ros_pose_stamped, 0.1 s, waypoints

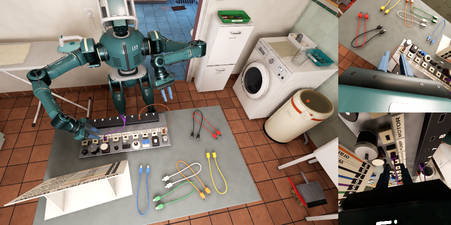R 538 -253 115, 7 57 -82, -99 13 0, 30. L 485 175 251, 58 15 -80, 27 -96 1, 28. Base. Camera 1042 -38 968, -53 22 -82, 29 95 6
right_pose: {position: {x: 0.5380, y: -0.2531, z: 0.1148}, orientation: {x: -0.629, y: 0.718, z: 0.198, w: 0.223}}
right_gripper: {position: 0.0300}
left_pose: {position: {x: 0.4848, y: 0.1751, z: 0.2512}, orientation: {x: -0.941, y: -0.129, z: -0.311, w: 0.039}}
left_gripper: {position: 0.0280}
base: {forward: 0.0000, left: 0.0000, turn_left: 0.000}

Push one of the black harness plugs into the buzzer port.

right_pose: {position: {x: 0.5382, y: -0.2509, z: 0.1447}, orientation: {x: -0.632, y: 0.716, z: 0.199, w: 0.220}}
left_pose: {position: {x: 0.4851, y: 0.1750, z: 0.2520}, orientation: {x: -0.942, y: -0.124, z: -0.309, w: 0.037}}
base: {forward: -0.0001, left: 0.0001, turn_left: 0.000}
